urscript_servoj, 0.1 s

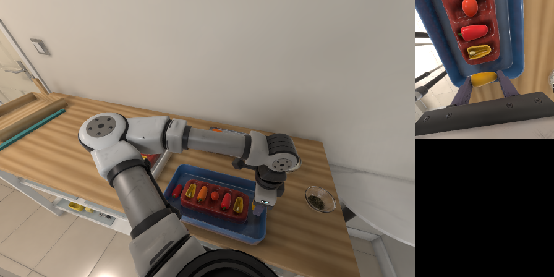R joints -61 102 83 143 77 85 9, 523 -62 71, -1 0 -100, 100 -3 -1, 55. Torso joints 674. Base. Head 16 43. Camera 250 22 561, 71 20 -68, 27 -96 0
servoj([-1.0611, 1.7715, 1.4552, 2.4954, 1.3519, 1.4783, 0.1637])
rq_move(128)
set_torso([0.674])
set_base([0.000, 0.000, 0.0000])
set_head([0.2728, 0.7494])

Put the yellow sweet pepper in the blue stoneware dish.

servoj([-1.0315, 1.7572, 1.5140, 2.4909, 1.4061, 1.4556, 0.1449])
rq_move(131)
set_base([0.000, 0.000, 0.0001])
set_head([0.2718, 0.7491])
